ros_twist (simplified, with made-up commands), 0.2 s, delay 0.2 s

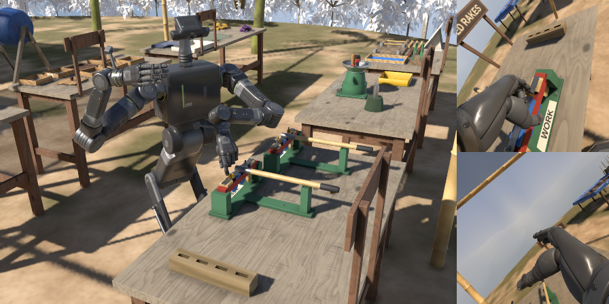R 389 -308 584, 30 96 -1, 92 -28 28, 96, tips 15 -12 123, 21 106 124, 4 106 125, -13 107 122, -28 104 102. L 435 -93 149, 0 -1 -100, -96 29 0, 33, tips 15 -16 124, 16 -83 125, 6 -44 74, -10 -40 66, -21 -39 60. Base. Camera 1792 -961 945, -76 50 -41, 56 83 -2

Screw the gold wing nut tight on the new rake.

right_twist: {linear: {x: -0.002, y: 0.002, z: 0.001}, angular: {x: 0.00, y: 0.00, z: 0.00}}
right_gripper: {position: 0.096}
right_thumb: {thumb_x: 0.000, thumb_y: 0.000, thumb_z: 0.000}
right_index: {index_x: 0.000, index_y: 0.000, index_z: 0.000}
right_middle: {middle_x: 0.000, middle_y: 0.000, middle_z: 0.000}
right_ring: {ring_x: 0.000, ring_y: 0.000, ring_z: 0.000}
right_little: {little_x: 0.000, little_y: 0.000, little_z: 0.000}
left_twist: {linear: {x: 0.059, y: 0.039, z: 0.001}, angular: {x: 0.00, y: 0.00, z: 0.00}}
left_gripper: {position: 0.028}
left_thumb: {thumb_x: 0.000, thumb_y: 0.000, thumb_z: 0.000}
left_index: {index_x: -0.002, index_y: 0.005, index_z: 0.000}
left_middle: {middle_x: 0.000, middle_y: 0.000, middle_z: 0.000}
left_ring: {ring_x: 0.000, ring_y: 0.000, ring_z: 0.000}
left_little: {little_x: 0.000, little_y: 0.000, little_z: 0.000}
cmd_vel: {linear: {x: 0.000, y: 0.000}, angular: {z: 0.00}}
